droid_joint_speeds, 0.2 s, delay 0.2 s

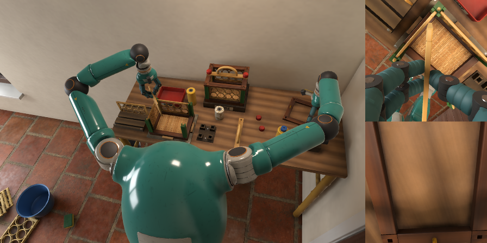R joints 79 86 -67 58 101 -80 14, 511 -604 39, -1 0 -100, 91 -41 0, 126, tips 0 -101 126, 12 102 129, -12 102 129. L joints 118 68 -63 110 -68 104 14, 432 161 262, -1 2 -100, 53 -85 -2, 0, tips 0 10 144, 12 -7 146, -12 -7 146. Torso joints 414. Base. Camera -303 -187 1106, 56 18 -81, 13 -98 -13

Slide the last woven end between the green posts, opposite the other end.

[0.00, 0.00, 0.00, 0.01, 0.00, 0.00, 0.01, 0.00, 0.000, 0.000, 0.000, 0.000, 0.000, 0.000, 0.000, 0.000, 0.000, 0.17, -0.66, -0.05, -0.25, -0.07, -0.05, -0.62, 1.00, 0.000, 0.000, 0.000, 0.000, 0.000, 0.000, 0.000, 0.000, 0.000, 0.000, 0.000, 0.000, 0.00]
